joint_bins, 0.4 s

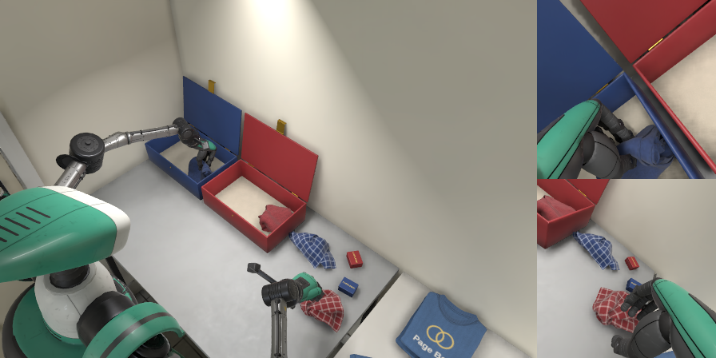R joints 55 87 -53 129 58 -60 50, 459 -302 136, -1 0 -100, 100 0 -1, 36, tips 15 21 124, 21 72 125, 4 72 126, -13 73 122, -27 75 109. L joints 104 39 -117 54 103 -50 13, 670 330 80, -23 0 -97, -97 2 23, 8, tips 9 -26 124, 22 -48 125, 7 -50 127, -12 -49 122, -28 -49 109. Torso joints 229. Base. Camera 0 -621 1205, 50 47 -73, 67 -74 -1

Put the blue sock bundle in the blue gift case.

128 128 128 128 128 128 128 96 128 128 128 128 128 128 128 128 128 128 128 128 128 128 128 123 124 130 120 129 133 124 0 128 128 128 128 128 128 128 128 128 128 128 128 128 128 128 128 128 128 128
